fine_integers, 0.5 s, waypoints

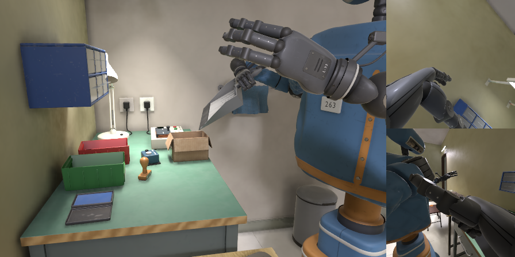R 67 -438 286, -17 65 -74, 81 52 27, 0, tips 122 29 45, 25 43 67, 6 40 64, -13 36 60. L 495 33 425, 18 -98 11, -90 -21 -38, 96, tips 17 13 122, 29 -106 124, 6 -107 125, -18 -107 121. Camera 823 418 394, -46 -86 -23, -88 47 0
6732,-43816,28618,-11130,-23070,-7576,0,12250,2851,4538,2474,4302,6694,560,4005,6427,-1282,3551,6014,49465,3294,42493,10768,-13411,16922,9600,1684,1261,12197,2905,-10594,12350,560,-10686,12460,-1799,-10704,12098

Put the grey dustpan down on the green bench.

19942,-31385,22549,-8673,-26320,-8606,0,12250,2841,4539,2545,4488,6540,560,4227,6021,-1278,3795,5464,49461,3295,42496,10748,-13410,16935,9600,1683,1261,12197,2905,-10594,12350,560,-10686,12460,-1800,-10704,12098
